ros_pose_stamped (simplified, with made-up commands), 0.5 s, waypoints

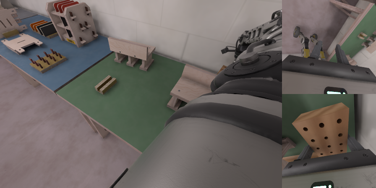R 75 -767 83, -20 1 -98, 6 -100 -2, 90. L 452 279 203, 2 -51 -86, 40 -78 48, 42. Base. Head -46 50. Camera 94 -56 535, 45 -46 -77, -72 -70 0
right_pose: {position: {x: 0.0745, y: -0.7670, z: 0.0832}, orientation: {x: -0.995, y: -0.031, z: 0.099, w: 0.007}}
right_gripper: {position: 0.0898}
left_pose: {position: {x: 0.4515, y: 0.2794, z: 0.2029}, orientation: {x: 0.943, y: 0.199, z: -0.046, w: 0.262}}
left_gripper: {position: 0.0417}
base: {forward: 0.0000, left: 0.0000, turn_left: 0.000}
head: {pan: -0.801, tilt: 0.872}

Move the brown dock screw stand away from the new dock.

right_pose: {position: {x: 0.0581, y: -0.7701, z: 0.0308}, orientation: {x: -0.986, y: -0.102, z: 0.127, w: -0.015}}
right_gripper: {position: 0.0794}
left_pose: {position: {x: 0.4518, y: 0.2796, z: 0.2026}, orientation: {x: 0.943, y: 0.199, z: -0.047, w: 0.262}}
